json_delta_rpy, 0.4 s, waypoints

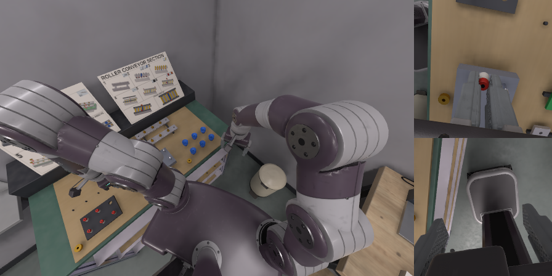R 347 36 1062, 0 0 -100, 0 -100 0, 94. L 16 458 1009, -1 0 -100, 43 90 0, 12. Base. Camera 6 29 1629, 51 21 -83, 38 -92 0

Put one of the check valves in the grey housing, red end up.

{"right": {"position": {"x": 0.4, "y": -0.5, "z": -0.1}, "rotation": {"roll": 0.1, "pitch": 0.0, "yaw": 0.0}}, "left": {"position": {"x": 59.7, "y": -44.1, "z": -10.2}, "rotation": {"roll": -0.5, "pitch": -0.6, "yaw": 0.0}, "grip": 0.00}}
